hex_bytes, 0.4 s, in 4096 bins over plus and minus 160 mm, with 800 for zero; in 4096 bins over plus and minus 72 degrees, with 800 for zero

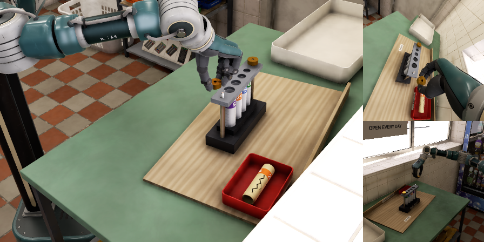R 44 517 795, -1 100 -1, 74 1 67, 20, tips 14 30 124, 24 65 125, 7 64 125, -10 43 56, -22 42 51. Base. Camera 748, -3 61 79, 100 5 0

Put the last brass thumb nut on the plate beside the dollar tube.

8C39BA93480280375EF25800800800800800800800800800800800800800800800800800800
